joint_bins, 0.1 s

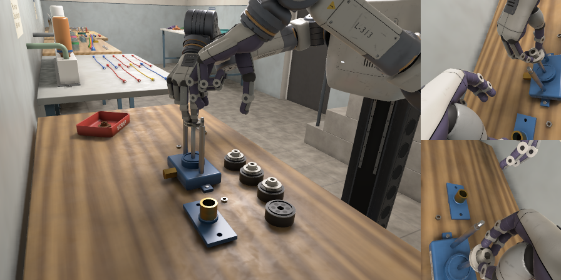R joints 72 22 -56 77 64 -72 3, 676 -50 916, 2 2 -100, 74 67 3, 17, tips 14 29 124, 24 64 126, 6 59 124, -10 42 56, -22 42 51. L joints 79 16 -40 55 70 -87 -30, 709 111 989, 0 0 -100, -53 84 0, 64, tips 15 -7 124, 24 -86 126, 6 -86 125, -10 -40 66, -21 -39 60. Torso joints 593. Base. Camera 1021 542 1136, -51 -77 -38, -84 55 3

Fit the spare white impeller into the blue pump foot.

128 128 128 128 128 128 128 8 128 128 128 128 128 128 128 128 128 128 128 128 128 128 128 128 128 128 128 128 128 128 169 128 128 128 128 128 128 128 128 128 128 128 128 128 128 128 128 128 128 128
